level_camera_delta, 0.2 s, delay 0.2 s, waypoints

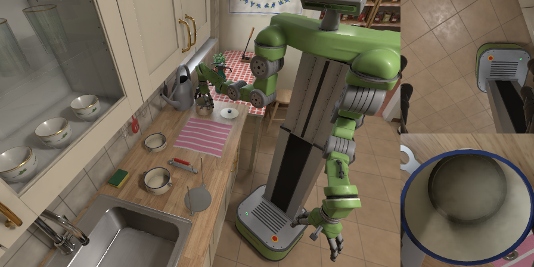R -18 870 1318, 0 100 0, 55 0 -84, 126, tips 18 -82 142, 18 83 142, -18 83 142, -18 -83 142. L 363 803 339, 0 100 0, -64 0 77, 126, tips 18 74 147, 18 -74 147, -18 -74 147, -18 74 147. Base. Camera 940, -3 66 75, 100 5 0

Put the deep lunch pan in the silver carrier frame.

R500500500500501499500t500512505i500487505m500487505r500513505 L500500499500500500500 B500500500
